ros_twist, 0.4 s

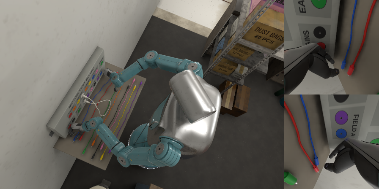R 560 -259 50, -2 -69 -72, 100 -4 1, 10, tips 15 29 124, 15 65 125, 6 43 74. L 573 298 43, 7 69 -73, -100 9 -1, 11, tips 15 -28 125, 15 -65 126, 6 -43 74. Base. Camera 224 421 1346, 3 -42 -91, -92 -37 14

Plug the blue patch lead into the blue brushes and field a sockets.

right_twist: {linear: {x: 0.000, y: 0.048, z: -0.033}, angular: {x: -0.11, y: 0.01, z: 0.01}}
right_gripper: {position: 0.011}
right_thumb: {thumb_x: 0.000, thumb_y: 0.000, thumb_z: 0.000}
right_index: {index_x: 0.000, index_y: 0.000, index_z: 0.000}
right_middle: {middle_x: 0.000, middle_y: 0.000, middle_z: 0.000}
left_twist: {linear: {x: -0.004, y: -0.002, z: -0.023}, angular: {x: 0.14, y: -0.01, z: 0.10}}
left_gripper: {position: 0.011}
left_thumb: {thumb_x: 0.000, thumb_y: 0.000, thumb_z: 0.000}
left_index: {index_x: 0.000, index_y: 0.000, index_z: 0.000}
left_middle: {middle_x: 0.000, middle_y: 0.000, middle_z: 0.000}
cmd_vel: {linear: {x: 0.000, y: 0.000}, angular: {z: 0.000}}
